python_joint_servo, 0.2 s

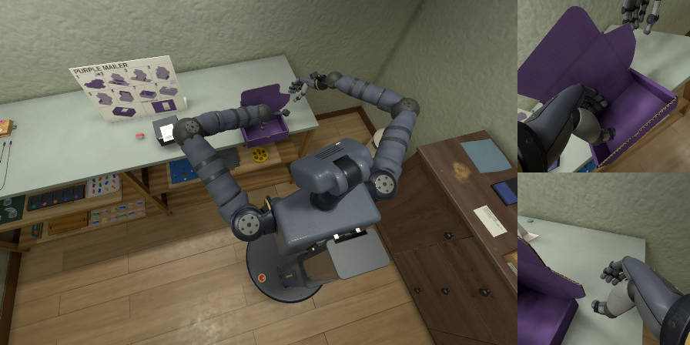R joints 104 46 -111 83 109 -31 39, 669 -164 933, -3 57 -82, 100 4 0, 47, tips 15 16 124, 21 78 125, 4 78 126, -12 78 122, -27 80 109. L joints 116 23 -118 106 70 -56 83, 559 34 906, 0 0 -100, -99 16 0, 47, tips 15 -16 124, 21 -77 125, 4 -78 125, -13 -78 121, -28 -80 109. Torso joints 583. Base. Camera -113 254 1810, 42 -14 -90, -27 -96 2
right.servo_j([1.814, 0.804, -1.944, 1.455, 1.898, -0.549, 0.686])
right.gripper.move(0.047)
right.move_thumb(0.015, 0.016, 0.124)
right.move_index(0.021, 0.078, 0.125)
right.move_middle(0.004, 0.078, 0.126)
right.move_ring(-0.012, 0.078, 0.122)
right.move_little(-0.027, 0.080, 0.109)
left.servo_j([2.026, 0.400, -2.068, 1.843, 1.214, -0.986, 1.445])
left.gripper.move(0.047)
left.move_thumb(0.015, -0.016, 0.124)
left.move_index(0.021, -0.077, 0.125)
left.move_middle(0.004, -0.078, 0.125)
left.move_ring(-0.013, -0.078, 0.121)
left.move_little(-0.028, -0.080, 0.109)
torso.move(0.583)
base.move(0.000, 0.000, 0.000)

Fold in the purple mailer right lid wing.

right.servo_j([1.811, 0.803, -1.942, 1.452, 1.900, -0.549, 0.683])
right.gripper.move(0.046)
right.move_middle(0.004, 0.078, 0.125)
right.move_ring(-0.012, 0.079, 0.122)
left.servo_j([1.987, 0.373, -2.084, 1.817, 1.174, -0.969, 1.473])
left.gripper.move(0.065)
left.move_thumb(0.015, -0.004, 0.124)
left.move_index(0.021, -0.090, 0.125)
left.move_middle(0.004, -0.090, 0.125)
left.move_ring(-0.013, -0.091, 0.121)
left.move_little(-0.028, -0.090, 0.109)
